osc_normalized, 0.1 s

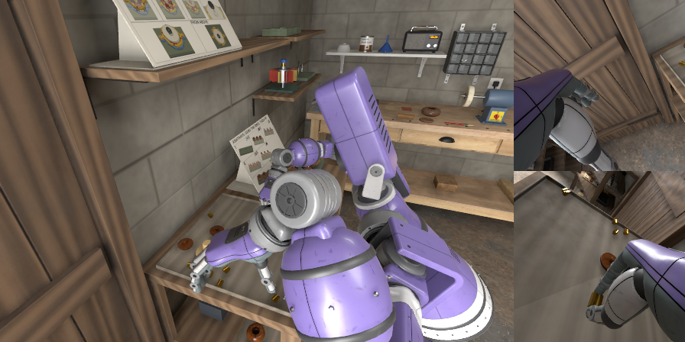R 408 -212 915, 1 0 -100, 34 94 1, 8, tips 15 30 124, 15 61 125, 7 45 63, -10 43 56. L 369 350 1202, 0 0 -100, -100 0 0, 96, tips 15 12 123, 21 -106 124, 4 -106 125, -13 -107 122. Base. Camera 258 654 1592, 20 -85 -49, -98 -22 -2

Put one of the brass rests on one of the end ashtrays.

[-0.007, -0.098, 0.037, -0.002, 0.008, -0.106, 1.00, 0.000, 0.000, 0.000, 0.000, 0.000, 0.000, 0.000, 0.000, 0.000, 0.000, 0.000, 0.000, 0.000, 0.000, 0.000, 0.000, 0.000, 0.000, -1.00, 0.000, 0.000, 0.000, 0.000, 0.000, 0.000, 0.000, 0.000, 0.000, 0.000, 0.000, 0.000, 0.000, 0.000, 0.000]
